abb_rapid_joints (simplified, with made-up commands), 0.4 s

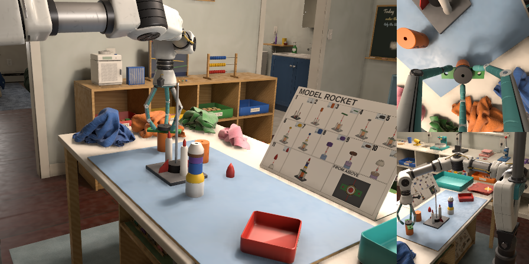R joints 99 5 -112 54 -73 76 116, 644 70 101, 1 0 -100, -36 93 0, 59, tips 0 -36 200, 31 18 200, -31 18 200. Torso joints 318. Camera -2 -1073 456, 55 79 -27, 83 -56 4
MoveAbsJ [98.8,4.9,-111.7,54.3,-73.3,75.7,115.6], v10, fine, tool0;
g_MoveTo 58.8;
Set_thumb [0.0,-36.0,199.6];
Set_index [30.9,18.2,199.8];
Set_middle [-30.9,17.6,199.8];
Set_torso [318.4];

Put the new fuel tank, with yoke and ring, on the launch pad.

MoveAbsJ [99.5,7.5,-109.3,55.3,-71.1,76.4,113.7], v50, fine, tool0;
g_MoveTo 69.0;
Set_thumb [0.0,-42.2,199.6];
Set_index [37.1,21.2,199.8];
Set_middle [-37.0,20.7,199.8];
